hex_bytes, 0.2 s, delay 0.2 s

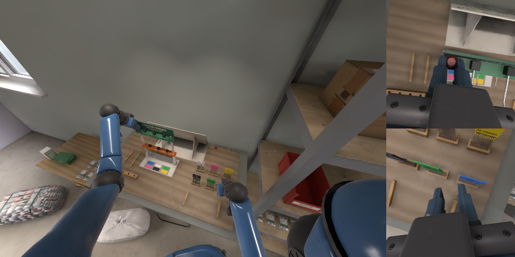R 153 732 314, -6 88 47, 99 -1 15, 24. L -344 567 605, 16 87 46, 94 0 -33, 15. Base. Head -12 44. Camera 1673, 0 69 72, 100 0 0

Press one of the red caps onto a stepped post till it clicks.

800800800800800800BE37E37FD834800800800FFF800800800800800
